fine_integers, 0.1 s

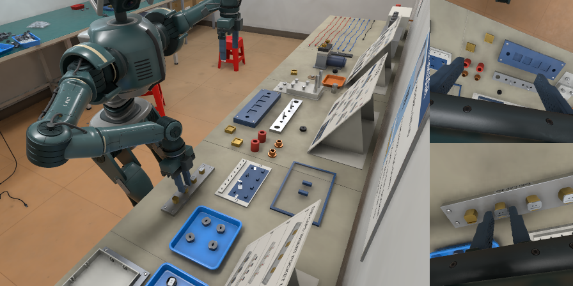R 358 -258 40, 15 -2 -99, 14 99 0, 25. L 344 172 322, 0 0 -100, 0 100 0, 110. Base. Camera 740 -846 725, -33 73 -60, 92 40 -3
35766,-25828,4022,2029,29838,-112,2481,34424,17200,32173,-26,31414,-15,11000,0,0,0

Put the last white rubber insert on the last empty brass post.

35826,-25800,4032,2024,29851,-119,2481,34431,17187,32178,-27,31416,-16,11000,4,4,1
